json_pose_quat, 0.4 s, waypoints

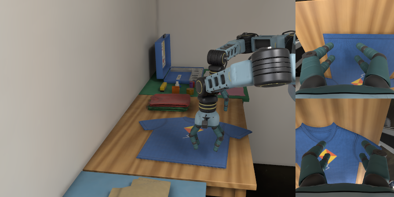R 406 -159 92, 0 0 -100, -100 7 0, 85, tips 19 -53 133, 19 48 134, -19 48 134, -19 -48 134. L 428 196 71, -1 0 -100, 100 -7 -1, 52, tips 19 35 131, 19 -34 131, -19 -34 131, -19 34 131. Base. Camera 397 1295 624, 20 -92 -33, -98 -21 -3
{"right": {"position": [0.406, -0.159, 0.092], "rotation": [0.001, 0.681, -0.732, -0.002], "gripper": 0.085, "thumb": [0.019, -0.053, 0.133], "index": [0.019, 0.048, 0.134], "middle": [-0.019, 0.048, 0.134], "ring": [-0.019, -0.048, 0.134]}, "left": {"position": [0.428, 0.196, 0.071], "rotation": [0.002, -0.731, -0.683, 0.002], "gripper": 0.052, "thumb": [0.019, 0.035, 0.131], "index": [0.019, -0.034, 0.131], "middle": [-0.019, -0.034, 0.131], "ring": [-0.019, 0.034, 0.131]}, "base": [0.000, 0.000, 0.000]}

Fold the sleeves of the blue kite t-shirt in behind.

{"right": {"position": [0.406, -0.158, 0.071], "rotation": [-0.003, 0.684, -0.729, -0.001], "gripper": 0.090, "thumb": [0.019, -0.053, 0.131], "index": [0.019, 0.052, 0.131], "middle": [-0.019, 0.052, 0.131], "ring": [-0.019, -0.052, 0.131]}, "left": {"position": [0.429, 0.195, 0.057], "gripper": 0.053, "thumb": [0.019, 0.034, 0.131]}}
